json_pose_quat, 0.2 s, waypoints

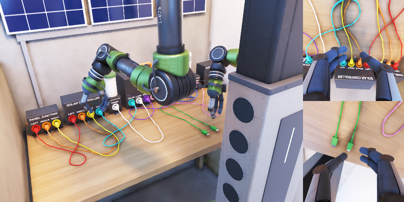R 198 -100 79, -8 -4 -100, 48 -88 0, 30, tips 0 -24 145, 12 23 147, -12 23 146. L 426 349 129, 17 1 -99, -1 100 1, 30, tips 0 24 146, 12 -23 147, -12 -23 147. Base. Camera -450 539 584, 80 -41 -45, -48 -88 -4
{"right": {"position": [0.198, -0.100, 0.079], "rotation": [0.012, 0.968, 0.247, -0.042], "gripper": 0.030, "thumb": [0.000, -0.024, 0.145], "index": [0.012, 0.023, 0.147], "middle": [-0.012, 0.023, 0.146]}, "left": {"position": [0.426, 0.349, 0.129], "rotation": [0.083, -0.002, 0.997, 0.004], "gripper": 0.030, "thumb": [0.000, 0.024, 0.146], "index": [0.012, -0.023, 0.147], "middle": [-0.012, -0.023, 0.147]}, "base": [0.000, 0.000, 0.000]}

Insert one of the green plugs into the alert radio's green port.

{"right": {"position": [0.187, -0.086, 0.063], "rotation": [0.001, 0.999, 0.028, -0.034]}, "left": {"position": [0.422, 0.340, 0.131], "rotation": [0.082, -0.002, 0.997, 0.001]}}
